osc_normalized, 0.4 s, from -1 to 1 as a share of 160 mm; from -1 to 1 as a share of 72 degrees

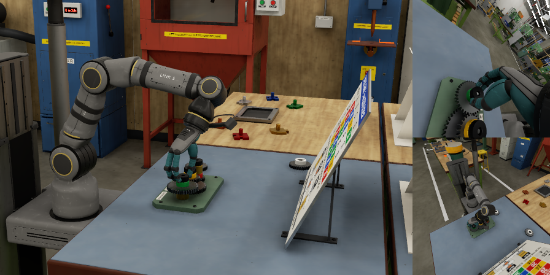R 426 -137 71, 1 0 -100, -53 -85 -1, 26, tips 13 20 105, 20 58 105, 6 60 105. Base. Camera 818 -1370 558, -25 92 -29, 96 27 1

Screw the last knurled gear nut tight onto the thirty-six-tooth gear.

[-0.003, -0.003, 0.001, -0.004, -0.002, 0.686, 0.26, 0.000, -0.019, 0.005, 0.000, 0.008, 0.000, -0.007, 0.006, 0.001, 0.000, 0.000, 0.000]
